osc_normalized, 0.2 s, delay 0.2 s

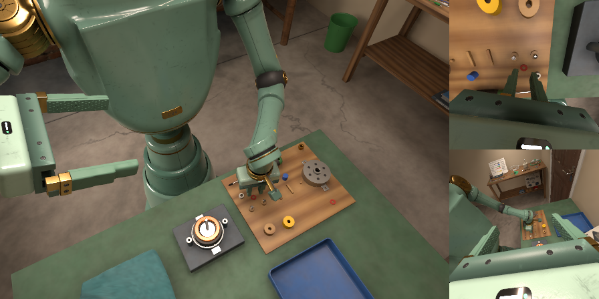R 415 -146 535, -3 91 -41, 100 2 -3, 110. L 392 139 57, 0 1 -100, -29 -96 -1, 25. Base. Camera 683 -125 820, -50 27 -82, 48 88 0

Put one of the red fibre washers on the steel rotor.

[0.000, 0.000, 0.000, 0.000, 0.000, 0.000, -1.00, 0.001, 0.000, -0.014, 0.000, 0.000, 0.000, 0.54, 0.000, 0.000, 0.000]
